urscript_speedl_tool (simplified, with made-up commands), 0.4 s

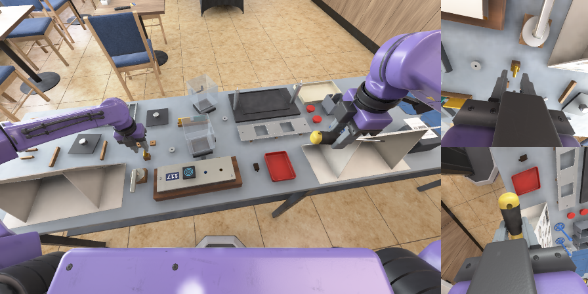R 300 365 261, 1 100 0, -1 0 100, 31. L -323 597 376, 1 100 -1, -99 0 -16, 30. Base. Head 0 57. Camera 683, 0 84 54, 100 0 0

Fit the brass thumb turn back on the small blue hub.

right: speedl(in_tool([0.000, 0.000, 0.000, 0.00, 0.00, 0.00]), a=5)
right: rq_move(255)
left: speedl(in_tool([-0.001, 0.001, 0.003, 0.00, 0.00, 0.00]), a=5)
left: rq_move(174)
set_base([0.000, 0.000, 0.000])
set_head([0.00, 0.00])
